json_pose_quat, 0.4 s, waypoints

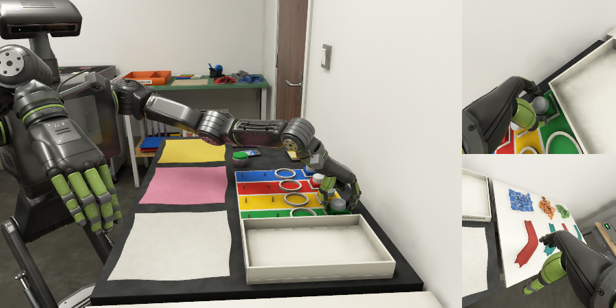R 528 -173 230, 0 0 -100, 100 0 0, 96, tips 15 -12 123, 21 106 124, 4 106 125, -13 107 122, -28 104 102. L 718 361 44, 3 3 -100, -74 -67 -4, 38, tips 15 -19 124, 24 -72 125, 6 -73 125, -10 -43 56, -22 -42 51. Base. Camera 978 -369 494, -60 70 -38, 77 64 -2
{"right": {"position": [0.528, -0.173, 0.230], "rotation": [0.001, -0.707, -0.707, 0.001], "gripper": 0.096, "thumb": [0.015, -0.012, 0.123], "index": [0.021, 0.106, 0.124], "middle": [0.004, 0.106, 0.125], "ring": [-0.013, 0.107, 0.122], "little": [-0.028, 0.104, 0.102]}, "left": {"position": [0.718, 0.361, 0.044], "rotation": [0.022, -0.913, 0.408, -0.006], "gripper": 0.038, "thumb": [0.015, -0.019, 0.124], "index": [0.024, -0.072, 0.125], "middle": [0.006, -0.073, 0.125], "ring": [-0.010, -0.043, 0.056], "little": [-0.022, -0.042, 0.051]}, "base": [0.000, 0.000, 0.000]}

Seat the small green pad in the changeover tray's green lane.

{"right": {"position": [0.528, -0.172, 0.230], "rotation": [0.000, -0.707, -0.707, 0.000]}, "left": {"position": [0.717, 0.361, 0.038], "gripper": 0.023, "thumb": [0.017, -0.034, 0.121], "index": [0.023, -0.065, 0.123], "middle": [0.006, -0.067, 0.123], "little": [-0.021, -0.041, 0.051]}}
